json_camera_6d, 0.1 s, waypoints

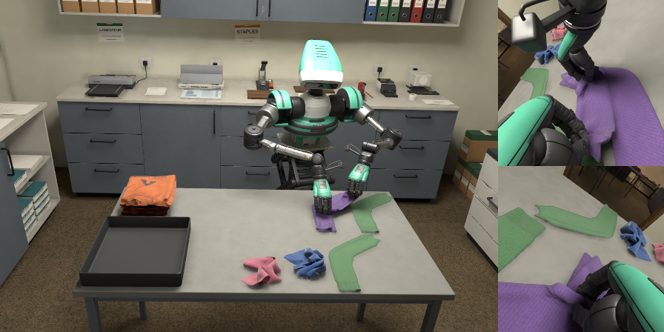R 341 193 1876, 7 90 44, 4 43 -90, 0, tips 18 46 121, 22 62 126, 4 59 124, -13 55 122, -27 57 109. L 471 122 1942, -4 90 43, 59 -33 74, 0, tips 17 -46 121, 19 -60 126, 4 -56 125, -13 -52 122, -28 -54 110. Base. Camera 1012, 3 -90 -44
{"right": {"position": [0.341, 0.193, 1.876], "rotation": [0.996, -0.084, 0.001, 0.038, 0.435, -0.900], "gripper": 0.000, "thumb": [0.018, 0.046, 0.121], "index": [0.022, 0.062, 0.126], "middle": [0.004, 0.059, 0.124], "ring": [-0.013, 0.055, 0.122], "little": [-0.027, 0.057, 0.109]}, "left": {"position": [0.471, 0.122, 1.942], "rotation": [-0.807, -0.285, 0.518, 0.590, -0.328, 0.738], "gripper": 0.000, "thumb": [0.017, -0.046, 0.121], "index": [0.019, -0.060, 0.126], "middle": [0.004, -0.056, 0.125], "ring": [-0.013, -0.052, 0.122], "little": [-0.028, -0.054, 0.110]}, "base": [0.000, 0.000, 0.000]}

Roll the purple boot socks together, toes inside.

{"right": {"position": [0.340, 0.197, 1.878], "rotation": [0.996, -0.084, 0.011, 0.047, 0.436, -0.899], "gripper": 0.000, "thumb": [0.019, 0.063, 0.112], "index": [0.021, 0.044, 0.119], "middle": [0.004, 0.053, 0.122], "ring": [-0.013, 0.055, 0.121], "little": [-0.027, 0.058, 0.110]}, "left": {"position": [0.471, 0.125, 1.945], "rotation": [-0.815, -0.282, 0.506, 0.578, -0.335, 0.744], "gripper": 0.000, "thumb": [0.019, -0.066, 0.111], "index": [0.020, -0.041, 0.119], "middle": [0.005, -0.049, 0.122], "ring": [-0.013, -0.052, 0.122], "little": [-0.028, -0.054, 0.110]}, "base": [0.000, 0.000, 0.000]}
